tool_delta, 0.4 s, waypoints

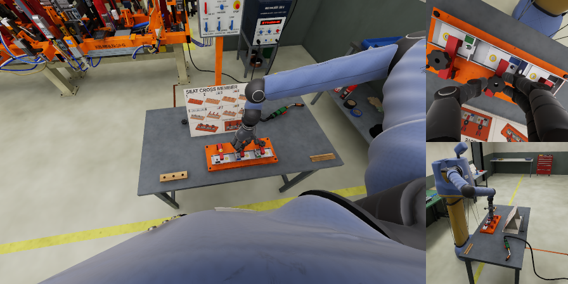R 160 742 434, 0 100 0, -87 0 -49, 28, tips 0 -30 177, 15 19 178, -15 22 179. Base. Head -8 58. Camera 844, 0 85 53, 100 0 0

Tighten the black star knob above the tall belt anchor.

R499501500500500585481t500523492i500487494m500480493 B500500500
